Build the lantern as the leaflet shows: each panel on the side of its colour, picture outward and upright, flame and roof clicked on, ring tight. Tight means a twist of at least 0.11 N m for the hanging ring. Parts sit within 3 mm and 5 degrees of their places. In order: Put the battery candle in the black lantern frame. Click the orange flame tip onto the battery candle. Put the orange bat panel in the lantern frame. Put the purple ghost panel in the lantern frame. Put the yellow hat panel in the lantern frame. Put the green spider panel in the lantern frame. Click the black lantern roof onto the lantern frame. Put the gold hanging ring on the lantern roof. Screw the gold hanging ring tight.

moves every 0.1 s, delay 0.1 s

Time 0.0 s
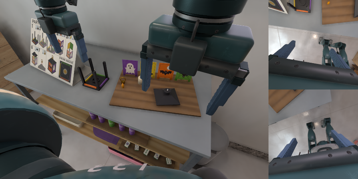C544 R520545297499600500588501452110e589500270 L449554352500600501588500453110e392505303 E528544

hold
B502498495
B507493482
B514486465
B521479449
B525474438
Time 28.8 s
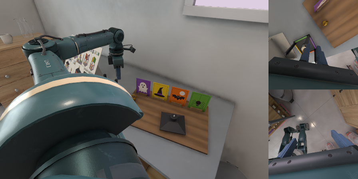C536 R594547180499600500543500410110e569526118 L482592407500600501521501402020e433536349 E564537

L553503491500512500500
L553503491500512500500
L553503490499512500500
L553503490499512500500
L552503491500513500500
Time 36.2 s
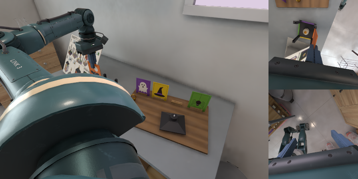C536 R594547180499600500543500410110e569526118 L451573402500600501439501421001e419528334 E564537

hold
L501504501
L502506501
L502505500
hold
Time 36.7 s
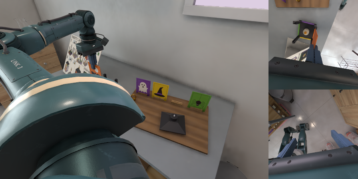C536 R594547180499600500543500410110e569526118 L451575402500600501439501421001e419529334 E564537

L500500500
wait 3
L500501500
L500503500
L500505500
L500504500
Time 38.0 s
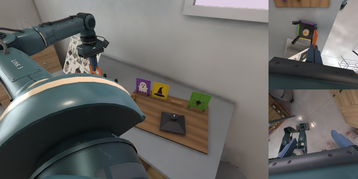C536 R594547180499600500543500410110e569526118 L451578402500600501439501421001e419529334 E564537

L500533500
L500534500
L500534500
L500530500
L499525499
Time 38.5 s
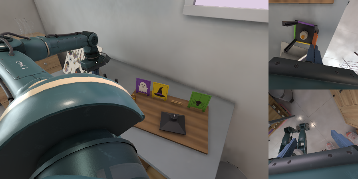C536 R594547180499600500543500410110e569526118 L452596402500600501439501421001e419531335 E564537

L499517499
L500511500
L500505500
L500502500
hold
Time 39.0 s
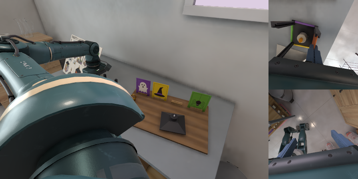C536 R594547180499600500543500410110e569526118 L451604402500600501439501421001e420532336 E564537

hold
L500501500500500500515
hold
hold
hold
hold
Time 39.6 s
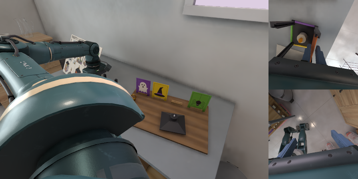C536 R594547180499600500543500410110e569526118 L451604402500600501439501421016e420532335 E564537

hold
L501485501e498500497
L503471501e499499499
L513463503500498500500e502498502
L525466505500497500500
L538479508500497500500
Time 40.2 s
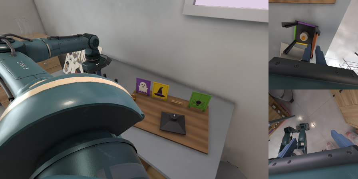C536 R594547180499600500543500410110e569526118 L454594403500600502440501420016e420532335 E564537

L546494509499496500504
L550504510499495500500
L551507510500495500500
L551507510500495500500
L550507510500495500500
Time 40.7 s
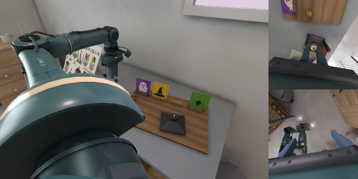C536 R594547180499600500543500410110e569526118 L477590407500600501446501416020e431533347 E564537

L550508510500495500500
L550507510500495500500
L549507510500495500500
L546506510500496500500
L536505507500497500500
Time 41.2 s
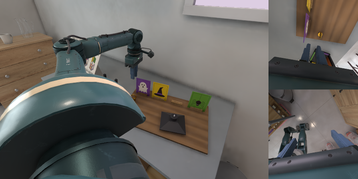C536 R594547180499600500543500410110e569526118 L503594412500600500455500411020e451539359 E564537

L525503505501498500500
L512501503
hold
hold
hold
L499511500500499500500
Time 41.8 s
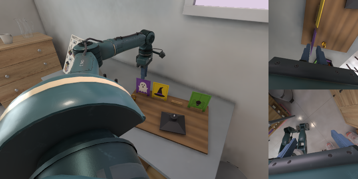C536 R594547180499600500543500410110e569526118 L515595415500600500457500409020e461542362 E564537

L499520501500498500500
L499521501
L500515500
L500510500
L500507500
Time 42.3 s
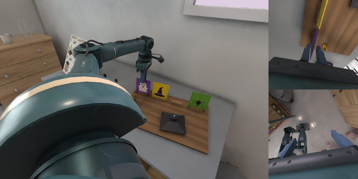C536 R594547180499600500543500410110e569526118 L514603415500600500459500409020e461544362 E564537

hold
L500501500
L499500500500500500480
hold
hold
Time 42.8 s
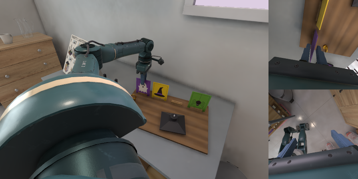C536 R594547180499600500543500410110e569526118 L514604415500600500459500409020e462544362 E564537

hold
hold
hold
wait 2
L500483499
L498466499499498500500
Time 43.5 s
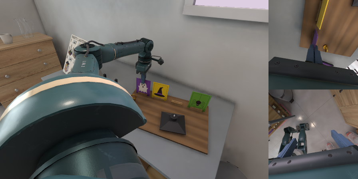C536 R594547180499600500543500410110e569526118 L514604415500600501459501409001e461544362 E564537

L491457498500492500500
L484459496500486500500
L478467495500482500500
L477477494500481500500
L477484494500481500500
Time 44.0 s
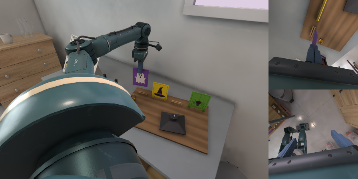C536 R594547180499600500543500410110e569526118 L508586414500600500476500403001e456540361 E564537

L476488494499481500500
L476490495499480500500
L476490495500480500500
L476490494500481500500
L476490494500481500500e483498492
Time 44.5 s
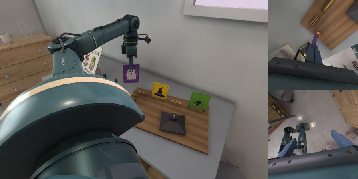C536 R594547180499600500543500410110e569526118 L496579411500600500511500401001e445537356 E564537

L476490494500481500500e484501492
L476490495500480500500
L476490494499480500500
L477490494499481500500
L477489494500481501500
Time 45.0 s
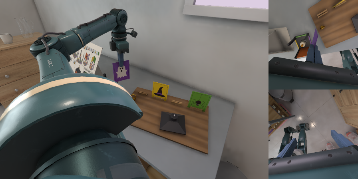C536 R594546180499600500543500410110e569526118 L483573407501600500546499411001e437536351 E564537

L476490495500481501500
L476491495500481500500
L477494494500481500500
L482505495500485500500e486494487
L488515497500490500500
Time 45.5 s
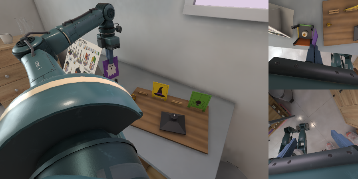C536 R594546180499600500543500410110e569526118 L470569404500600499574499432001e429534346 E564537

L494513499
L498505500
hold
hold
L500503500
L501506500500499500500
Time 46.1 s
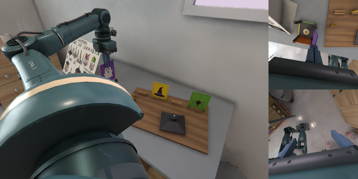C536 R594547180499600500543500410110e569526118 L467573404500600499579499439001e426533343 E564537

L501505500
hold
hold
L500500500500501500500
L501501500
L501504500
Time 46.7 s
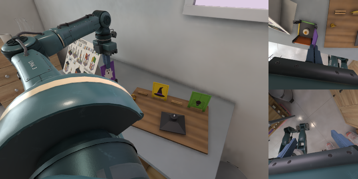C536 R594547180499600500543500410110e569526118 L467575404500600499580499439001e426533343 E564537

L500506500
hold
hold
hold
L500512500
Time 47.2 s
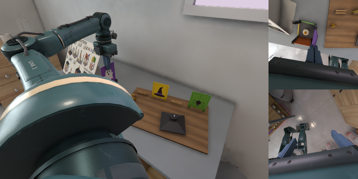C536 R594547180499600500543500410110e569526118 L467577404500600499579499439001e426533343 E564537

L500524500
L500532500
L500533500
L500534499
L500533499
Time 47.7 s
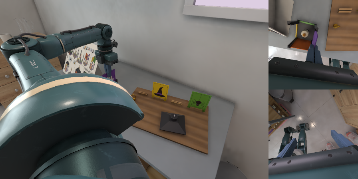C536 R594547180499600500543500410110e569526118 L468589404500600499579499439001e426534342 E564537

L500530500
L499525500
L499517500
L500511500
hold
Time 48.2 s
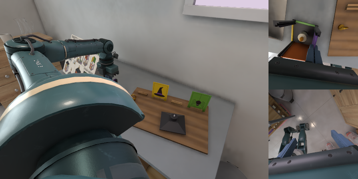C536 R594547180499600500543500410110e569526118 L467603404500600499579499439001e426534343 E564537

L500502500
hold
hold
L500501500500500500515
hold
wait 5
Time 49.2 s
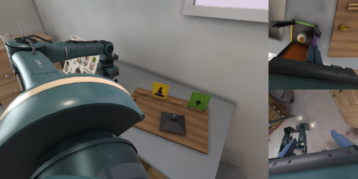C536 R594547180499600500543500410110e569526118 L467604404500600499579499439005e427534343 E564537

hold
hold
hold
L501484500e497501497
L503468500500498500500e496502496
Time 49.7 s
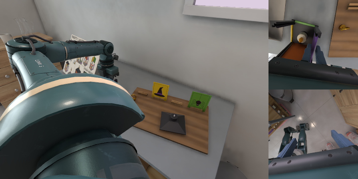C536 R594547180499600500543500410110e569526118 L467604404500600499579499439016e427534343 E564537

L511463500500492500500
L519468501500486500500
L525480501500483500500
L526491500500482500504
L526499500500482500500
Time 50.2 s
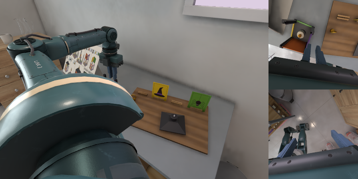C536 R594547180499600500543500410110e569526118 L474589404501600500589499454016e428535345 E564537

L526501500500481500500
L525503500500481501500
L526504500500481501500
L526504500500481500500
L526503500501481499500
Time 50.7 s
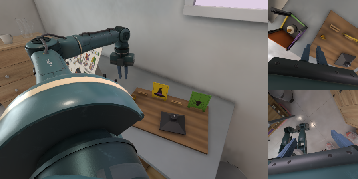C536 R594547180499600500543500410110e569526118 L488590404500600499599500486020e436536351 E564537

L525503500501481500500
L525503500500481500500
L526503500500481500500
L526503500500482500500
L526503500500482500500
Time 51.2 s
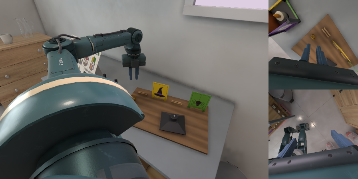C536 R594547180499600500543500410110e569526118 L501591404500600500598500521020e444538356 E564537

L526503501500481500500
L526504500501481500500
L526504500501481500500
L525503500500481500500
L525503500500481500500
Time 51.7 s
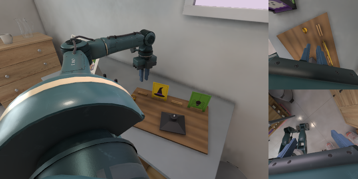C536 R594547180499600500543500410110e569526118 L515593404500600500585500553020e454540360 E564537

L526503500501482500500
L526503500501482500500
L526503500500481500500
L525503500500481500500e522501504
L523503500500483500500
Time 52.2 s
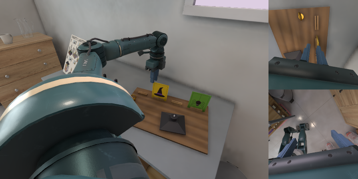C536 R594547180499600500543500410110e569526118 L529594404500600500562500579020e466543363 E564537

L520502500501486500500
L514502500500490500500
L509501501500494500500
L504501501500497500500
hold
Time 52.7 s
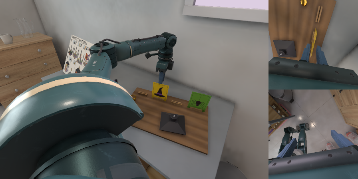C536 R594547180499600500543500410110e569526118 L538596404500600499542501591020e475543364 E564537

hold
hold
L499510500
L498519499
L499519500
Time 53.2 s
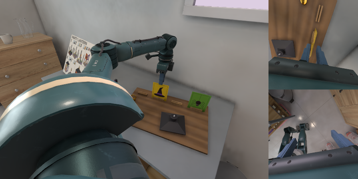C536 R594547180499600500543500410110e569526118 L538598404500600500542501591020e475544364 E564537

L500514500
L500509500
L500507500
L500504500
hold
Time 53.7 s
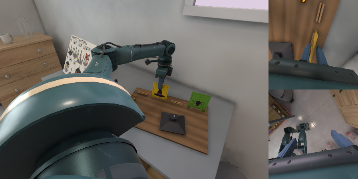C536 R594547180499600500543500410110e569526118 L538604404500600500542501591020e475546364 E564537

hold
L500500500500500500480
hold
hold
hold
hold
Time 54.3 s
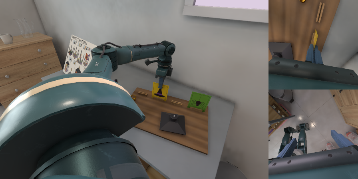C536 R594547180499600500543500410110e569526118 L538605404500600500542500591002e475546364 E564537

hold
hold
L500500499500500500500
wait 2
L499484500
L498467502499501500500
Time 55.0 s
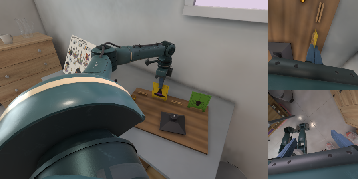C536 R594547180499600500543500410110e569526118 L538605404500600500542500591001e474546364 E564537

L491457508499506500500
L483459516500511500500
L475470522500515500500
L472481525500517500500
L470489527500518500500
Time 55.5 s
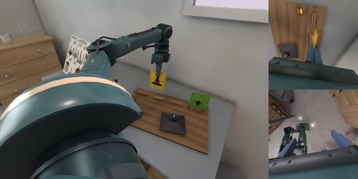C536 R594547180499600500543500410110e569526118 L531586410500600500554500584001e473541364 E564537

L470492527500519500500
L470493526500519501500
L470493526500519501500
L470493524500519500500
L470493521500519500500
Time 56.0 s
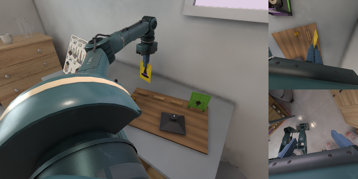C536 R594547180499600500543500410110e569526118 L515582424500600500579500561001e472540364 E564537

L469492518501519500500
L469492515501519500500
L468493511500519501500
L468493508500519501500
L468493504500519500500
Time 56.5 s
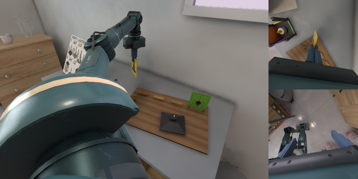C536 R594547180499600500543500410110e569526118 L499578432500600500595500531001e472537364 E564537

L467492501500519500500
L467492498501518500500
L467493495500518500500
L466493491500519500500
L467493488500519500500
